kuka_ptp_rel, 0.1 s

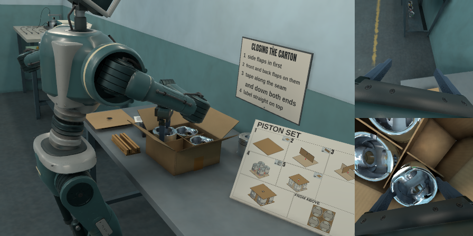R joints 64 5 -86 86 -116 89 124, 400 59 111, 0 1 -100, -69 -72 -1, 105. L joints -43 62 57 97 -141 78 53, 290 737 256, 22 60 -77, 94 -34 -1, 110. Torso joints 451. Base. Camera -359 -1145 733, 53 77 -36, 84 -55 5

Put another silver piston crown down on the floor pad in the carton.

R: PTP_REL {A1 -0.46, A2 0.02, A3 -0.36, A4 -0.28, A5 -0.42, A6 -0.55, A7 -0.09}
R: GRIP(94.0)
